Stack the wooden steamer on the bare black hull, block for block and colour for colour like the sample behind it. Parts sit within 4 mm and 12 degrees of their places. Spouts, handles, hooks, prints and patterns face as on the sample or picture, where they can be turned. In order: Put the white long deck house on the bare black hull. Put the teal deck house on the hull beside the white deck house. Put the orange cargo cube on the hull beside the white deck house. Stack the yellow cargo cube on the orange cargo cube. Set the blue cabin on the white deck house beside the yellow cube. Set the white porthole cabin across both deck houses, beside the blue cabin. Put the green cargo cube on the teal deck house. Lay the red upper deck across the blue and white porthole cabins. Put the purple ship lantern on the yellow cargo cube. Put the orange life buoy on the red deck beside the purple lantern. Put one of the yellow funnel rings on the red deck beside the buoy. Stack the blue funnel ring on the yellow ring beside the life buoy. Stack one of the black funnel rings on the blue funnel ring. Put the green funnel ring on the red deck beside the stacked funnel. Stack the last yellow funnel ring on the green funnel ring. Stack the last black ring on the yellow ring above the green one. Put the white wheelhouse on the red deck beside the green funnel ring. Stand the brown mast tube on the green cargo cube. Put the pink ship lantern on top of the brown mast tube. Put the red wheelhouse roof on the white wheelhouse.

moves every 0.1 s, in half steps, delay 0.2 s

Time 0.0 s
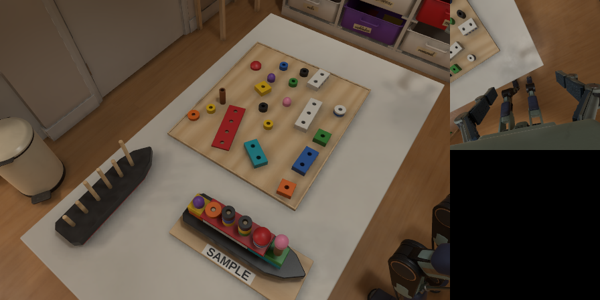C556 R644624429499600500577500564138e668507359

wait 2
B501503501
B502506502
B503509502
B504512503
B505515504
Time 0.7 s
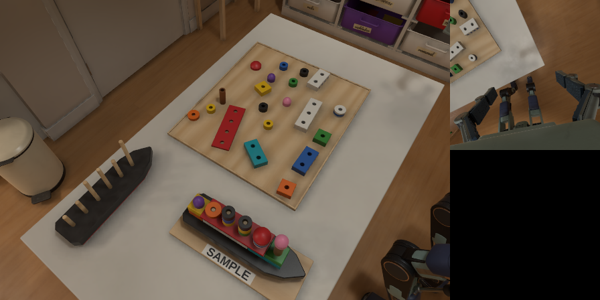C556 R641624428499600500576500565138e665507358

B506517505
B507520506
B508522506
B508524506
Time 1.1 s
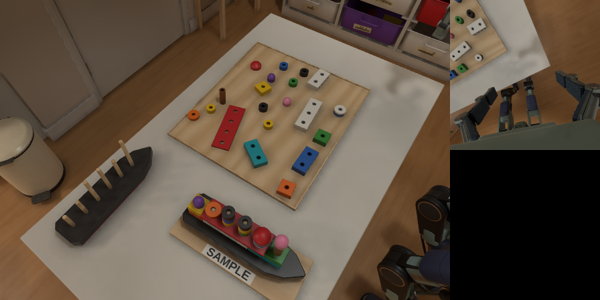C556 R632624425499600500575500566138e657507355

B509527507
B509529508
B510531509
B511533509
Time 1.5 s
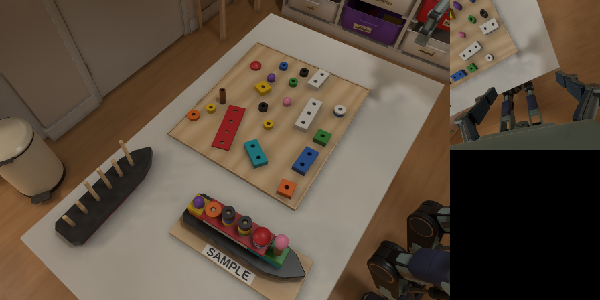C556 R616624418499600500574500568138e645507350

B512534509
B512536510
B512537510
B513538511
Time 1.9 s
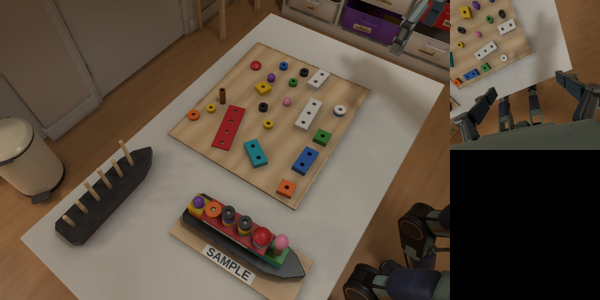C556 R599624410499600500572500570138e629507343

B513538511
B513538511
B513539510
B513539510
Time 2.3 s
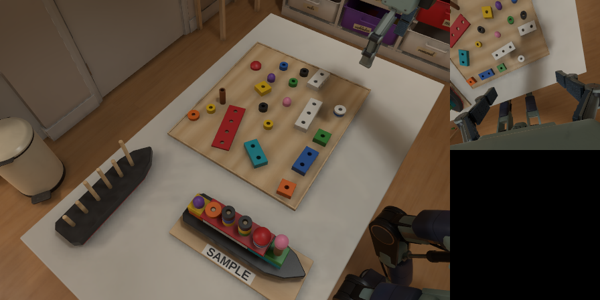C556 R581624402500600500570500572138e612507334

B513540511
B512538511
B513538511
B512537510
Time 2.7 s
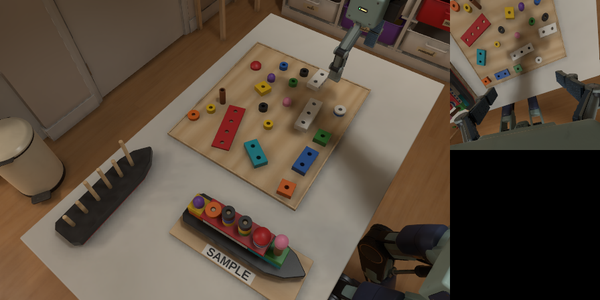C556 R562624392499600500567500574138e594507325

B512536510
B512535509
B511534509
B510532509
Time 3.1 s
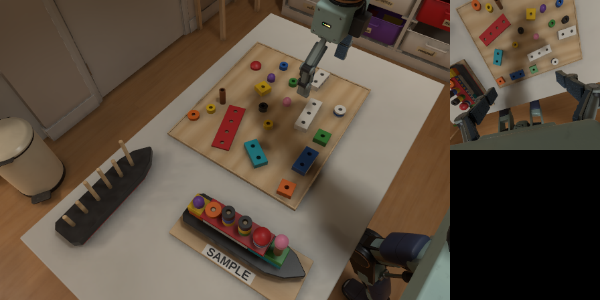C556 R544624382500600500565500576138e579507316

B510530508
B510527508
B509525507
B508524507
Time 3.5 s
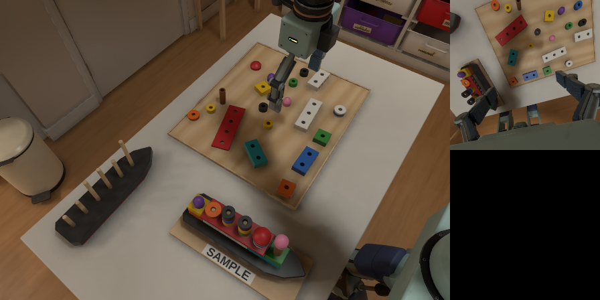C556 R529624373500600500563500578138e565507308

B507522506
B506519505
B505516504
B505513504
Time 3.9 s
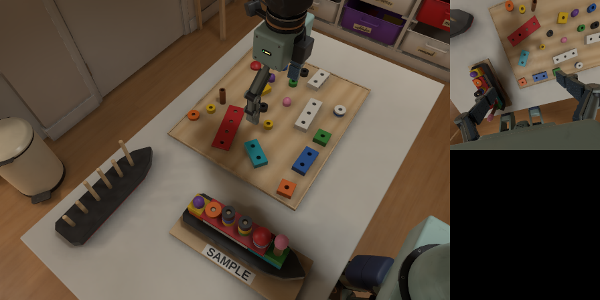C556 R518624366500600500561500579138e556507302

B504511503
B503508502
B502505501
hold
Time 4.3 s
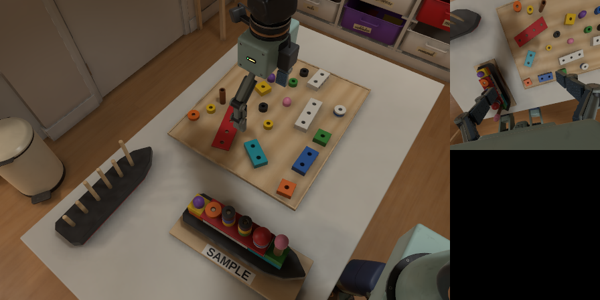C556 R513624363500600500561500579138e551507299

hold
hold
hold
hold
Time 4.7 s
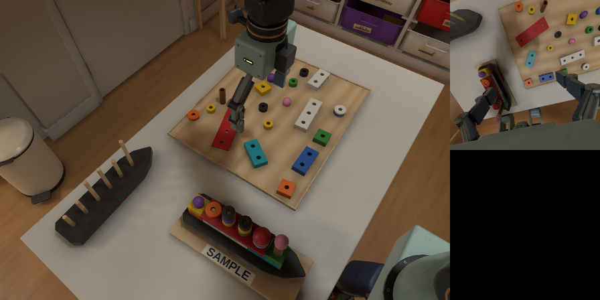C556 R512624362499600500561500580138e551507299

R508508508500502500460
R517516516500504500460
R526526527500514500460
R533532535500524500460
R535532535500530500460
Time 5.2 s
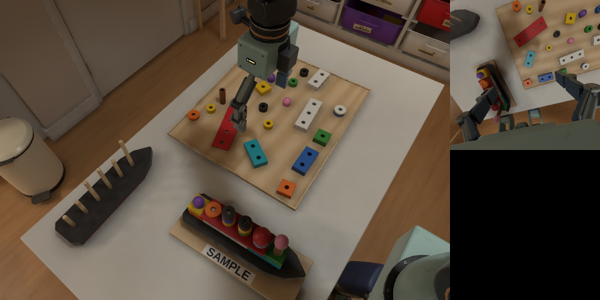C556 R515627365499600500563500578127e550508302

R533530535500534500460
R533530533500536500462
R533532533502538500500
R533530535502538499500
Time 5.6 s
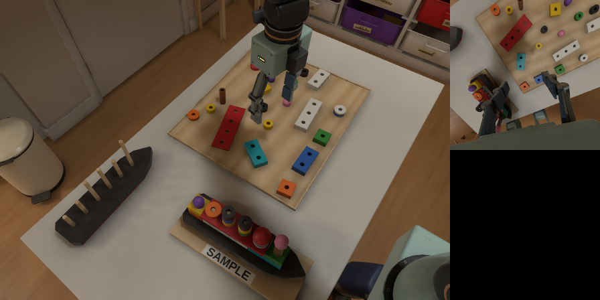C556 R522634373500600500579501561070e549512309

R533530533500538498500
R531530532500536500500
R533530533502536500500
R533530535502538500500
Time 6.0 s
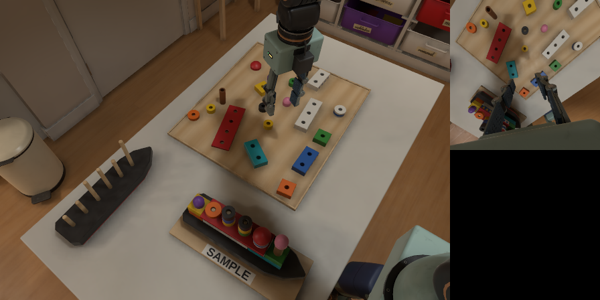C556 R529640380500600500594500535054e548516316

R531530532500538500500
R531530532500536500500
R533532533500536498500
R531530532500536498500
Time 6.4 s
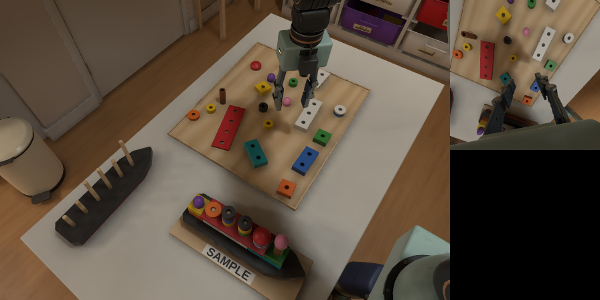C556 R536647388500600500600500507054e547521323

R531530532502538500500
R533530533502538500500
R533530535500536500500
R533532535500536500500
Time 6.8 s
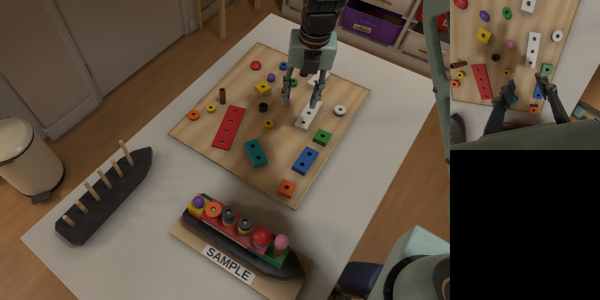C556 R544654395500600500598500479054e546528330

R535536535502536500500
R534548531502528499500
R528556528500518498500
R514550518500508500500
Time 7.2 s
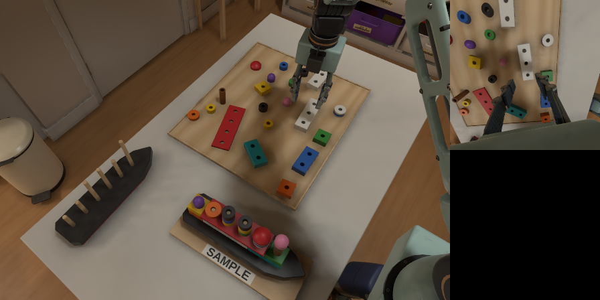C556 R551662403500600500588500453054e547537337

R506534508
R502516500502500500500
hold
R498500500
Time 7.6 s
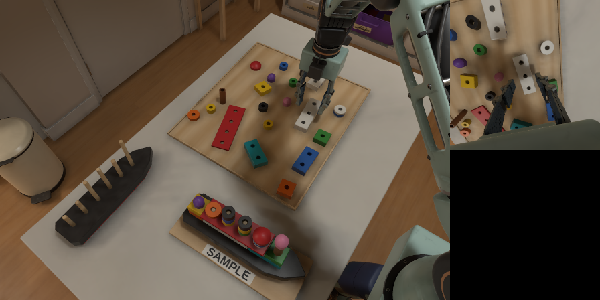C556 R554671406500600499585500448054e548543342

hold
R500502500
R502510500
R504520501
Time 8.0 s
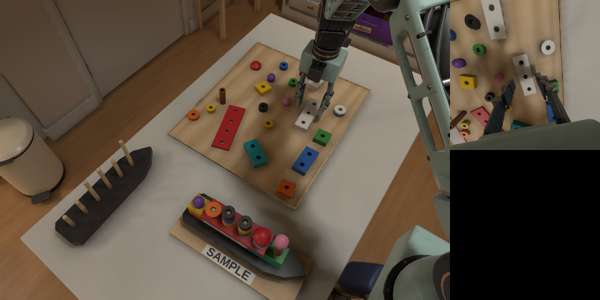C556 R554672406500600500585500448054e548543342

R503528503
R502532500500498500500
R500528500
R500520500
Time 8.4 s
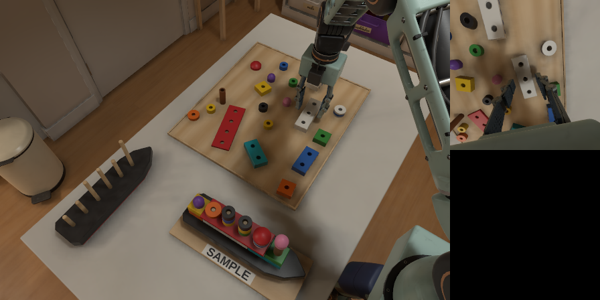C556 R555676406500600500586500448054e548546344

R500510500
hold
R500500500
hold
